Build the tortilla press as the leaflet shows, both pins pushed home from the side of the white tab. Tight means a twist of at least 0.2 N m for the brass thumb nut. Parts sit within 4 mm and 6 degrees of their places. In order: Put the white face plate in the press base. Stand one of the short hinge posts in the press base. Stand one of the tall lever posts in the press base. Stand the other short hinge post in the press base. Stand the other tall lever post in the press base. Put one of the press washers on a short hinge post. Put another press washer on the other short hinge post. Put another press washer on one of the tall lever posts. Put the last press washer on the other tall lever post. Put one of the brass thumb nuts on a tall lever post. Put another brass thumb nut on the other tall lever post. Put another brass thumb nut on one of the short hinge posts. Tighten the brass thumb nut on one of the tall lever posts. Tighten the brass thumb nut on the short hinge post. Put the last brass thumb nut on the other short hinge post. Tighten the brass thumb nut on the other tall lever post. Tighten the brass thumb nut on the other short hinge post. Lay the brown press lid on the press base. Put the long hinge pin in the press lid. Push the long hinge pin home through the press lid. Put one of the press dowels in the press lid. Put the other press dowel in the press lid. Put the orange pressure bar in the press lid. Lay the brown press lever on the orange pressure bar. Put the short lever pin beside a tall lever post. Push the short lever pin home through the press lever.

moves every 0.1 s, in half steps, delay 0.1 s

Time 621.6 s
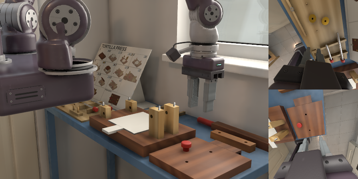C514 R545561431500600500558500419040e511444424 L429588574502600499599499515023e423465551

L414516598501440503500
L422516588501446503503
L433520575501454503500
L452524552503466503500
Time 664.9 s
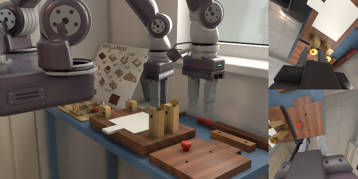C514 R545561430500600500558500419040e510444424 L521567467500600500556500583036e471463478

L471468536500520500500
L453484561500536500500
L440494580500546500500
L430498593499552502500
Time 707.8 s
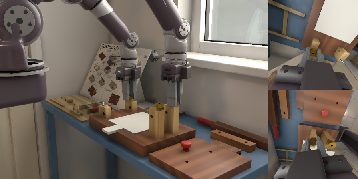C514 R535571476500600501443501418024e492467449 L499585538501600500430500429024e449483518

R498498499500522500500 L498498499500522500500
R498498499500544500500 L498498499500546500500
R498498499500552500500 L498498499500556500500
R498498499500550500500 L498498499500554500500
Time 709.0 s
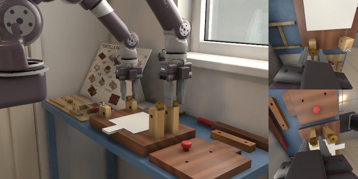C514 R535571476500600501415500447037e492467449 L499585538501600500407500463036e449483518

R497484497 L496486499
R498470499501498498500 L496472500500498500500
R498462499501488498500 L490464505500490500500
R494462498500472500500 L480464512500478500500
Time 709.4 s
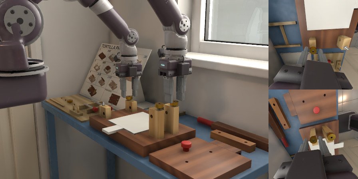C514 R535566476501600501418501443037e491463448 L498580539501600500408501460036e448479518

R493474495499446502500 L461482528500450500500
R490490494499422502500 L445502543500424500500
R488494493500404500500 L432510553500408500500
R488494493500398500500 L427512555500402500503
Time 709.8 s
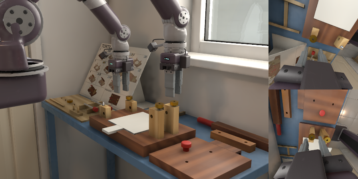C514 R533563475500600501460501409037e489460446 L487579547501600500440501420036e442474523

R486496492500396500500 L423512554499400502500
R486496492500396500500 L425512555499400502500
R487496490498396499500 L427512555502400501500
R488494491498398499500 L425514555502400501500
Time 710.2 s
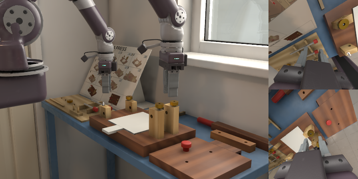C514 R531562473500600500538500407037e487458446 L471582560501600500514500401039e435472531

R488494493499398502500 L425512555500400500500
R487496490499396502500 L427512555499400502500
R488496491500396500500 L425512555499398502500
R488496491500398500500 L428512553502400501503
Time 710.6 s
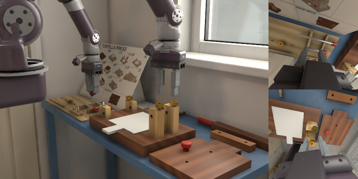C514 R528562472500600500593500462037e486457445 L455585572500600499580499439039e426473540

R487496490500396500500 L427512555502400501500
R488494491500396500500 L425512555502400501500
R488494491500396500500 L427512555502400501500
R488496491500396500500 L430514554501402503500
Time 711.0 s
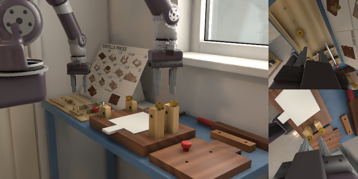C514 R526561470501600500592499540037e484455443 L438588584501600500599499512042e417476549

R488496491500398500500 L437516546501414503500
R488496491500398500500 L449520536502432501500
R488496491500396500500 L470524523502458501500
R489496489500400500500 L491526507502486501500
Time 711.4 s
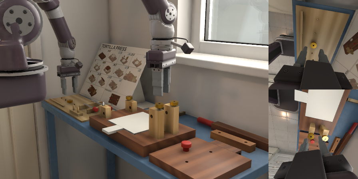C514 R523560469501600500536499593037e483453442 L427593593500600499580500560042e410481555

R491502490500408500500 L498516499502498501500
R492510493500422500500
R493518495500452500500
R495524496500482500500
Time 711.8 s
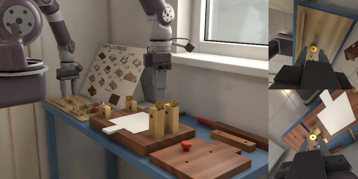C514 R522563467501600500481500598037e483454442 L427596593500600500579500561042e410482555

R499516497
R501504498
hold
hold
hold
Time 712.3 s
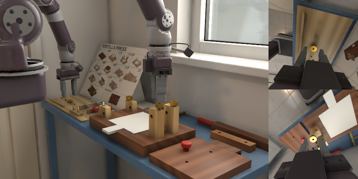C514 R522565467501600500479500598037e484455443 L427596593500600500579500561042e410482555

hold
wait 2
R500498496 L501512498
L501526498
L501532498
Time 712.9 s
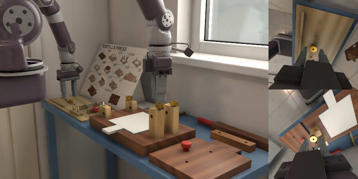C514 R522565467501600500479500598037e484455443 L427599593500600500579500561042e411485556

L501528498
L501516498
hold
hold
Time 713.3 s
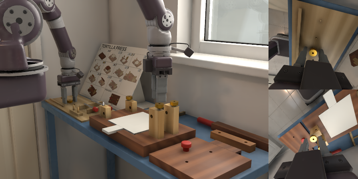C514 R522565467501600500479500598037e484455443 L428603593500600500579500561042e411489557

L499496497501500498460
L499498497501500498460
L499498497500500500462
hold
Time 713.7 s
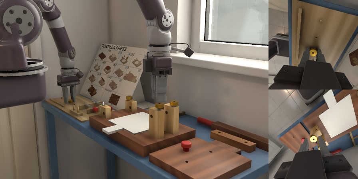C514 R522565467501600500479500598037e484455443 L428603593500600500579500561026e411488557

hold
hold
L501484498
L503470493500498500500
L516466470500490500500
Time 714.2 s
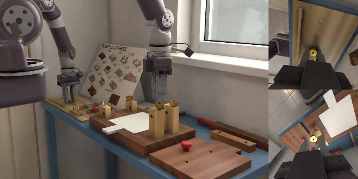C514 R522565467501600500479500598037e484455443 L428601593500600500579500561026e411486556

L534466447500482500500
L549462423500474500500
R501500498 L560460405498468499500
L565460399498464499500
